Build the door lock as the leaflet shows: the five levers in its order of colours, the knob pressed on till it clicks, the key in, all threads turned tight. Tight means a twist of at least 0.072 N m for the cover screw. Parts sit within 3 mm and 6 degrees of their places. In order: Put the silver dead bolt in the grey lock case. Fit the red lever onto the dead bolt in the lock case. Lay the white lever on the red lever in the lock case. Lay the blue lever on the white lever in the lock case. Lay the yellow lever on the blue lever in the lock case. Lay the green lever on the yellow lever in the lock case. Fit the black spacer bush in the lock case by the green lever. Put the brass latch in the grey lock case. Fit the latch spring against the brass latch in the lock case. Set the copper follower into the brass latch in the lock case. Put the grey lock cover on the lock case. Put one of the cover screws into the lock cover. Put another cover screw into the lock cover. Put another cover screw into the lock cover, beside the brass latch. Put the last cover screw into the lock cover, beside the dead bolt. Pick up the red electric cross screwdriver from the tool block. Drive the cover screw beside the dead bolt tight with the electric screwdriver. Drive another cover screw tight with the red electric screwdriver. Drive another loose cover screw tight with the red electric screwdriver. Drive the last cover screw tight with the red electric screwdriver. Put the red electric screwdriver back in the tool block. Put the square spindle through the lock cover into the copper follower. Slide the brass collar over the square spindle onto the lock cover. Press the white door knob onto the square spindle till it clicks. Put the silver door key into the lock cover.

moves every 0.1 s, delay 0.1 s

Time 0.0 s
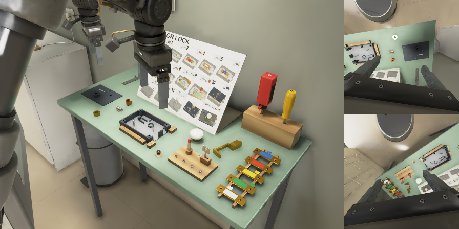C535 R489592406500600500455500590110e468500343 L429610504500600500456500590110e369522500

hold
R500498500 L500498500
R500493500e500493500 L500493500e500493500
R500486499e500485500 L500486500e500486500
R500479499e500479500 L500479499e500479500
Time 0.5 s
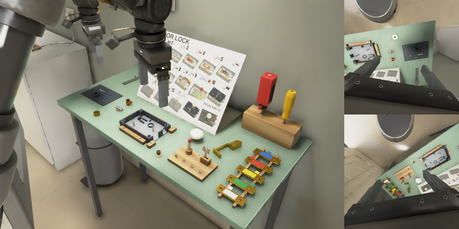C535 R489590406500600500455500590110e468499343 L429608504500600500456500590110e369521499

R500475499e499477499 L499474499e499476499
R500473500e499477499 L500472499e499475498
R500476500e499478499 L500476500e500477499
R500478500e500479500 L500479500e500479500
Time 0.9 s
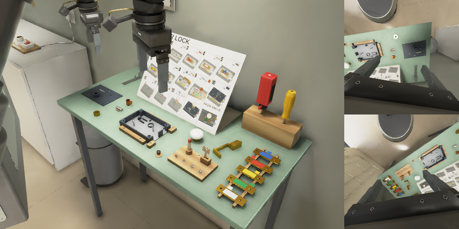C535 R489579406500600500455500590110e467489343 L429597504500600500456500590110e368512499

R500479500e500479500 L500480500e500479500
R500479500e500479500 L500479500e500479500
R500480499e500479500 L500479500e500480500
R500480499e500479500 L500479500e500480501
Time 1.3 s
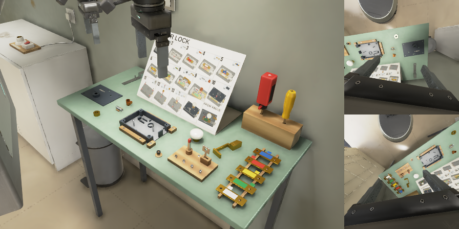C535 R489569406500600500455500590110e467478342 L429587504500600500456500590110e368501499

R500480500e501479500 L500480500e500480501
R500479500e501479500 L500479500e500478500
R500478500e500478500 L500478500e500478500
R500480500e501479501 L500480499e500479501
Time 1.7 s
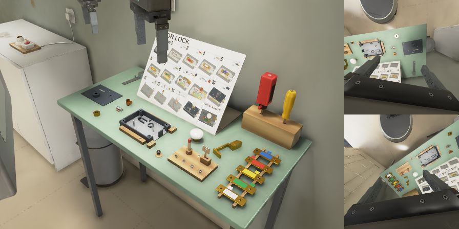C535 R489562406500600500455500590110e467472343 L429580504500600500456500590110e369494499

R500486500e502481502 L500486499e501483502
R500494499e502490501 L500493500
L500498500
R500499500
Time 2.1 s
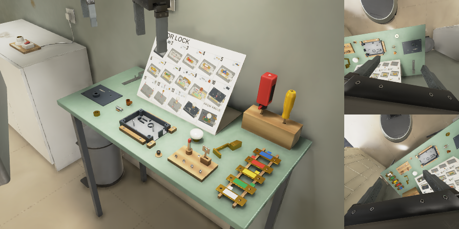C535 R489557406500600500456500590110e468464343 L429575504500600500456500590110e369487500

hold
hold
hold
B500500502
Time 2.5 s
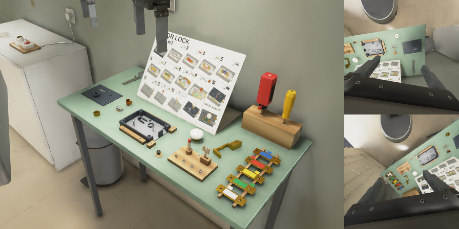C535 R489557406500600500455500590110e468465343 L429575504500600500456500590110e369487499

B500500511
B500500526
R499500501 L498500501 B500500541
R497500502 B500500553
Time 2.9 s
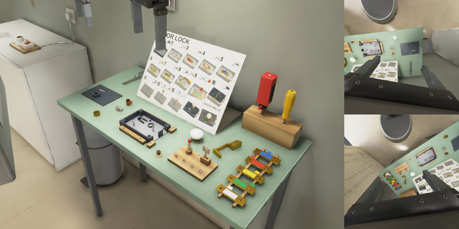C535 R487557411500600500451500587110e468465346 L422575505500600500451500587110e364487499

R497499502 B500500563
R498499501 L498500500 B500500569
B500500571
L500499499 B500500573
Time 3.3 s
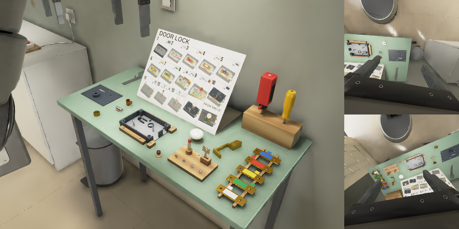C535 R471557432500600500433500574110e468465366 L387575510500600500433500574110e331487490

B500500568
B500500561
B500500552
B500500540
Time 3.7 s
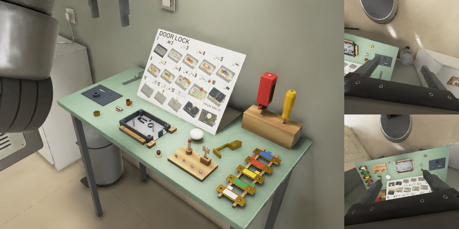C535 R457557446500600500421500562110e466465378 L361575508500600500421500562110e311487480

B500500525
L503499499 B501500511
R503500499 L504499500 B508500501
B521500499
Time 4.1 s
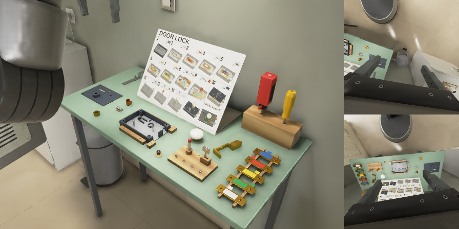C535 R451557450500600500418500557110e464465385 L352575507500600500418500557110e301487473

B536500500
L503503505 B548500500
B555500500
B558500500
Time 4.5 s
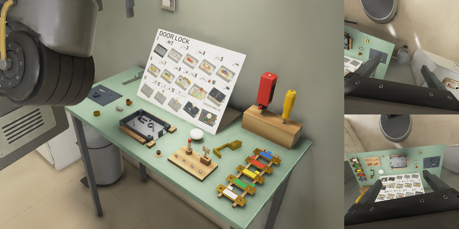C535 R461557464500600500418500557110e472465396 L362575520500600500418500557110e310487485

B557500500
B549500500
B538500500
B525500500
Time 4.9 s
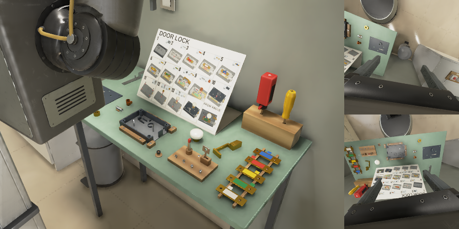C535 R475557484500600500418500557110e486465416 L375575540500600500418500557110e323487505

R497498496 B510500499
B501500488
B499500471
R501499496 L501498497 B500500457
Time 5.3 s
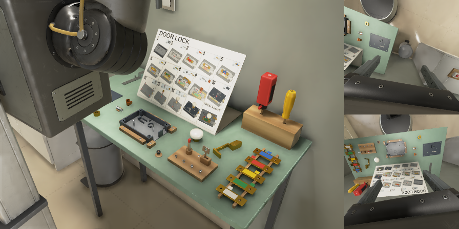C535 R478557485500600500419500559110e490465420 L380575544500600500419500559110e328487511

B500500456
B500500465
B500500483
R495498500 L495499499
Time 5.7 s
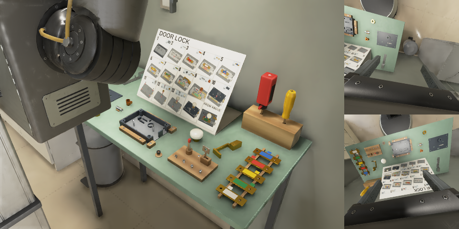C535 R491557477499600500426500568110e493465410 L400575546499600500426500568110e343487520

hold
hold
hold
hold
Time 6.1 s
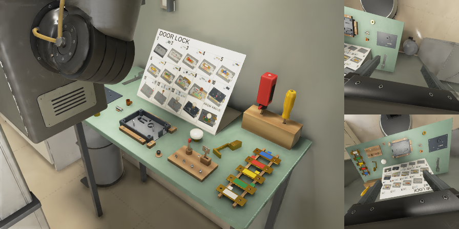C535 R488557476500600500426500567110e492465410 L397575546500600500426500567110e343487520

L503500500
hold
hold
hold
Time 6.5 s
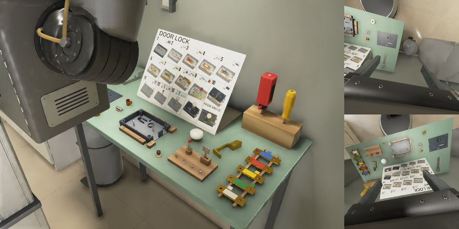C535 R489557476500600500426500567110e493465410 L398575546500600500426500567110e344487520

hold
hold
L499500501
L494500502500499499500
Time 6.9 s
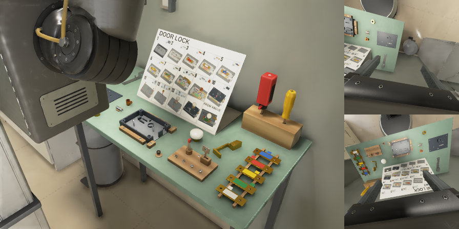C535 R489557477500600500426500567110e492465410 L398575546500600500426500567110e344487520

L489500503
L486501504501498498500e485503496
L482502505501498497500e481505494
L480504506500498497500e477508494
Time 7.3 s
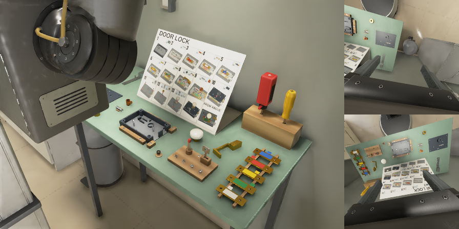C535 R489557477500600500426500567110e493465410 L393575548502600501425501566110e339489519

L478506505500498497500e475512494
L476508505500497496500e472514493
L474511504499497495500e470518492
L474515502499498494500e469523493
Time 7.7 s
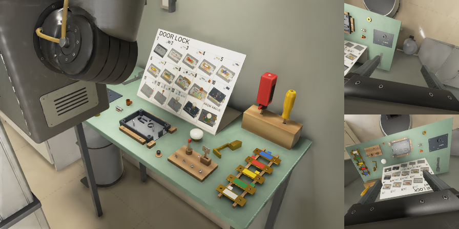C535 R489557477500600500426500567110e493465410 L384578550508600500423506563110e329493517

L476520499498499494500e469526493
L480524497498500494500e471530495
L484528495497502493500e472536496
L490532492497503492500e476540498
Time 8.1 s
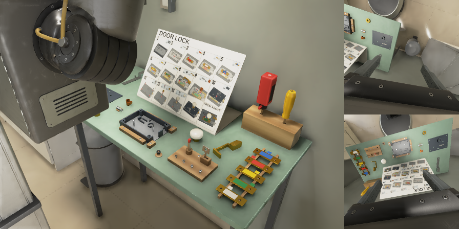C535 R489557476500600500426500567110e493465410 L374587549518598498423515562110e316504514

L497536490496505492500e481543501
L505537488496507492500e487545504
L513538486496509492500e492548507
L521537483497511492500e497548509
